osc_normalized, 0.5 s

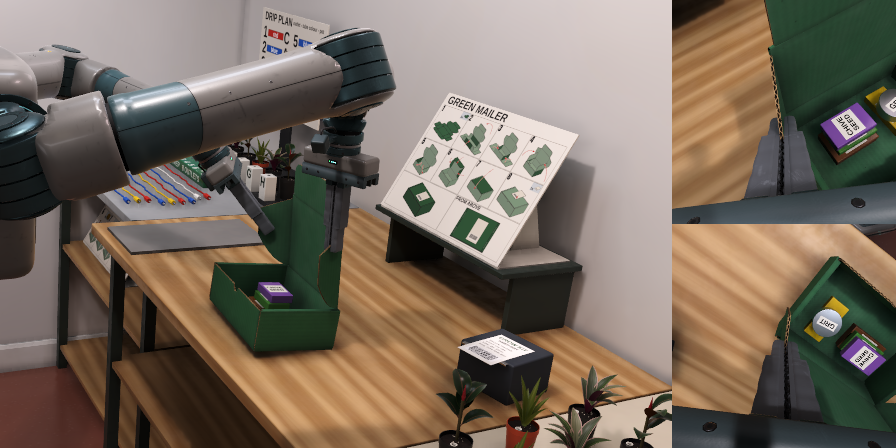R 649 -27 207, 3 0 -100, -43 90 -1, 2. L 643 225 157, 58 -27 -76, -44 -90 -2, 2. Base. Camera -158 -1354 721, 50 82 -29, 87 -49 11

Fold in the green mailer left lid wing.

[-0.073, 0.057, -0.014, 0.027, -0.128, -0.533, 1.00, -0.068, -0.097, -0.028, -0.059, -0.151, 0.520, 1.00, 0.000, 0.000, 0.000]
